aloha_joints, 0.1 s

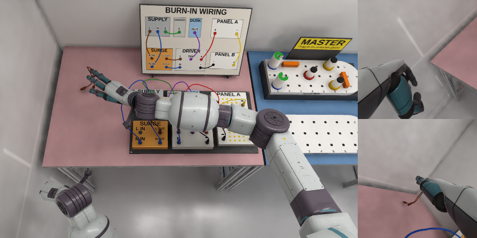R joints 79 12 -82 81 23 -44 53, 817 245 164, 36 21 -91, 75 52 41, 35, tips 72 128 91, 37 177 120, 6 190 126. L joints 10 16 21 126 -10 -103 38, 479 510 75, -1 1 -100, -49 -87 0, 10, tips 25 -36 133, 26 -80 135, 9 -54 93. Torso joints 552. Base. Camera 216 198 1201, 38 -18 -91, -28 -96 7
[0.182, 0.272, 0.359, 2.198, -0.179, -1.798, 0.663, 0.08, 0.025, -0.036, 0.133, 0.026, -0.080, 0.135, 0.009, -0.054, 0.093, 1.386, 0.204, -1.424, 1.410, 0.403, -0.763, 0.920, 0.29, 0.072, 0.128, 0.091, 0.037, 0.177, 0.120, 0.006, 0.190, 0.126, 0.552, 0.000, 0.000, 0.000]

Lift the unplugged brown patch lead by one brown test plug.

[0.183, 0.272, 0.359, 2.199, -0.179, -1.798, 0.663, 0.09, 0.025, -0.036, 0.133, 0.026, -0.080, 0.135, 0.009, -0.054, 0.093, 1.389, 0.175, -1.455, 1.369, 0.394, -0.798, 0.885, 0.29, 0.072, 0.128, 0.091, 0.038, 0.178, 0.119, 0.006, 0.190, 0.125, 0.552, 0.000, 0.000, 0.000]
